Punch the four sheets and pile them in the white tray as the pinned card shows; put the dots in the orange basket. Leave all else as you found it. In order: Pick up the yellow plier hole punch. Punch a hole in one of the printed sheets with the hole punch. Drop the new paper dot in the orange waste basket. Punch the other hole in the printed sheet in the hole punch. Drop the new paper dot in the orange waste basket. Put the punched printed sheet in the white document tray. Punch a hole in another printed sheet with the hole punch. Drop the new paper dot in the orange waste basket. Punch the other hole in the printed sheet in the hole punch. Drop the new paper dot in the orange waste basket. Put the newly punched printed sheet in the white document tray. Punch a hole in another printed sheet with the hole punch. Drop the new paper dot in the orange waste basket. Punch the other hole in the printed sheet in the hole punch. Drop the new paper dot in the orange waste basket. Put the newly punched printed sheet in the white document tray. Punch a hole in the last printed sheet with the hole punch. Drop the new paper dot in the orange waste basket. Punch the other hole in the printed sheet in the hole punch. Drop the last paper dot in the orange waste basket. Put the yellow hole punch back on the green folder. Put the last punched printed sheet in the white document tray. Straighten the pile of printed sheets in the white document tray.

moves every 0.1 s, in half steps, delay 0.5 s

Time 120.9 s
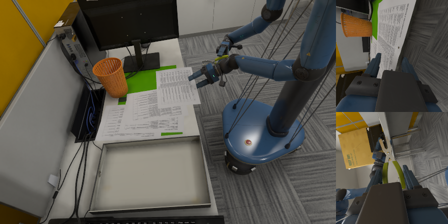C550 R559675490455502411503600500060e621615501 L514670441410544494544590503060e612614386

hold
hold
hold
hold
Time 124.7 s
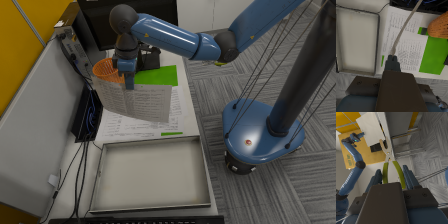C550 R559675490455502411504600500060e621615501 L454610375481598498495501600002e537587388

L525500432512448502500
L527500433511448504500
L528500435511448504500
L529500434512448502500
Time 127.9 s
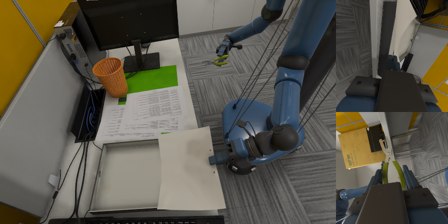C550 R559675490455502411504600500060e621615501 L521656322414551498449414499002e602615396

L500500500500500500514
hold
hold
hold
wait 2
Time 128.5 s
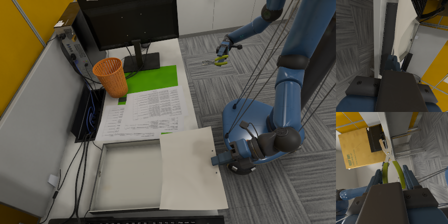C550 R559675490455502411504600500060e621615501 L522656322414550497450414499002e603615397

L509496499501500498500
L526488497500500494500
L532476499500500485500
L525460501500500473500
L506444514500500465500
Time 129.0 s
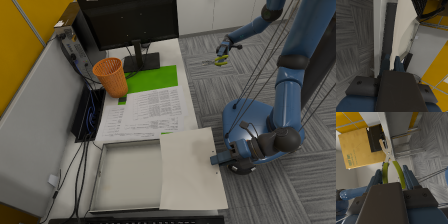C550 R559675490455502411504600500060e621615501 L522656322414550497450414499016e603615397

L484434533502500461500
L466438550500500465500
L453450565499500475500
L447458576501500484500
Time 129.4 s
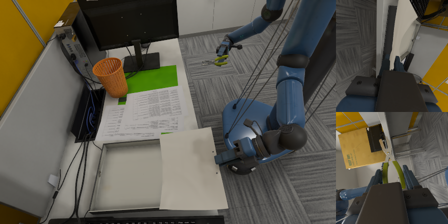C550 R559675490455502411504600500060e621615501 L526654322417555498445417499016e603615398

L449462578502502486500
L454468582496512486500
L460476588488526490500
L471486587483538493500
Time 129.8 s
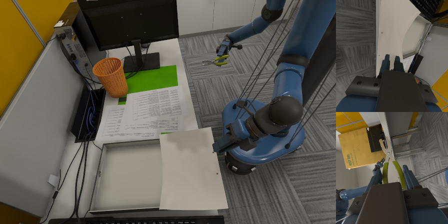C550 R559675490455502411503600500060e621615501 L523641329435576498424435498016e602615396

L484496581478548497500
L492504575475552499500
L494506574475554499500
L495506572475554499500
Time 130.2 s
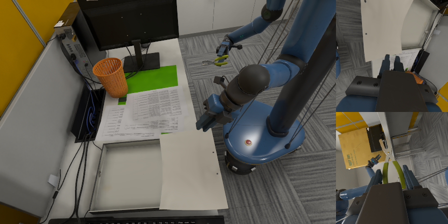C550 R559675490455502411503600500060e621615501 L512632346445583498417445502016e600615394

L497506572475554499500
L497506572475554499500
L495506572475552499500
L495506572475552499500
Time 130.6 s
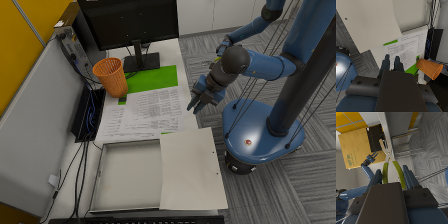C550 R559675490455502411504600500060e621615501 L507631366449586503423453543016e602615396

L495506572475554499500
L495506572475554499500
L495506572477554499500
L495506570475552499500
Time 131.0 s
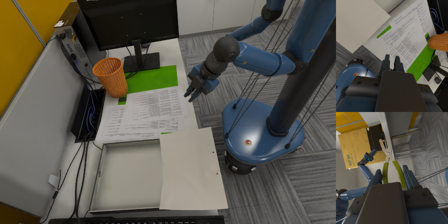C550 R559675490455502411504600500060e621615501 L506632380452587506444464575016e603615397

L495506570475552499500
L496504555482542499500
L499502525
hold
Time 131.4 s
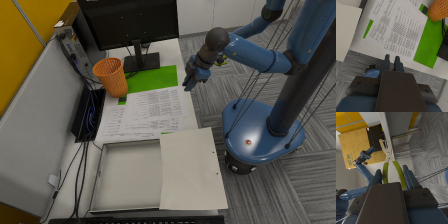C550 R559675490455502411504600500060e621615501 L504634398456590507485485598016e602615397

L501500498500500500500
hold
hold
L481514515499526498514
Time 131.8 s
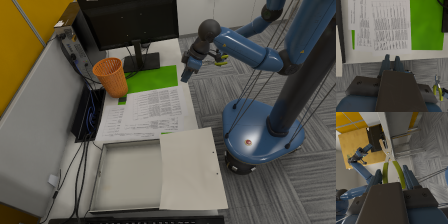C550 R559675490455502411504600500060e621615501 L503635411460591507517500599016e598615398

L462528530495554496500
L457534533493562496500
L457534533493562496500
L457534533495562496500
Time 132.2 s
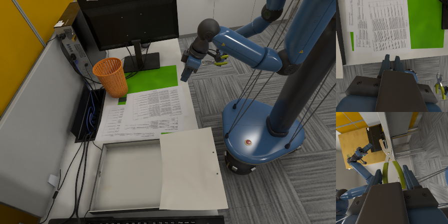C550 R559675490455502411503600500060e621615501 L503635411460591507519500598016e598615398

L459532531495562494500
L462532530493562496500
L460532529493562496500
L459532531493562496500
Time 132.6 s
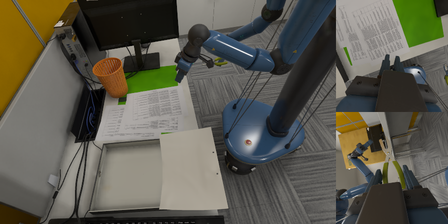C550 R559675490455502411504600500060e621615501 L496641416466593516549503587018e590615398

L460532529493562496500
L460536528493562496500
L461540526495558496500
L474552517496540499500
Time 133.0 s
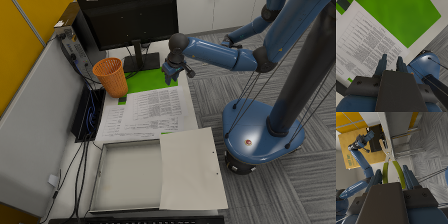C550 R559675490455502411503600500060e621615501 L487648423480595525584503555030e576611400

L489562507498518499500
L498554501500506500500
L500534500
L501516498
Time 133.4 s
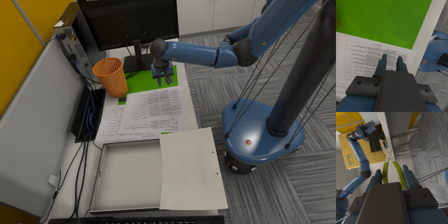C550 R559675490455502411504600500060e621615501 L477656430497597526600501510030e558604403

hold
L502504499
hold
L502504501500496500500
